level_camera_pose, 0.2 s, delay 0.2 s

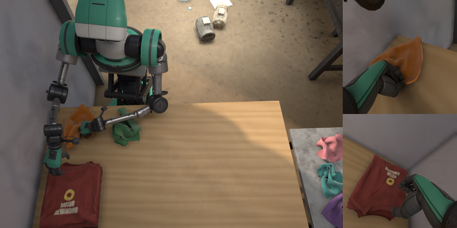R -508 1174 245, 0 100 -2, -23 -2 -97, 57, tips 15 11 124, 21 83 126, 4 83 125, -13 83 122, -27 86 110. L -463 1360 489, -1 100 0, 97 1 -24, 1, tips 16 -44 121, 21 -59 124, 4 -60 123, -12 -60 122, -28 -62 110. Base. Camera 2176, 0 92 40, 100 0 0
R373794311500600498477498403057t500500500i500500500m500500500r500500500l500500500 L384840372499600500597501476001t500500500i500500500m500500500r500500500l500500500 B500500500

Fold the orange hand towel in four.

Ri500499500l500499500 L383841373499600500597500476000t502479490i499514496m501506499r500502500l500502500
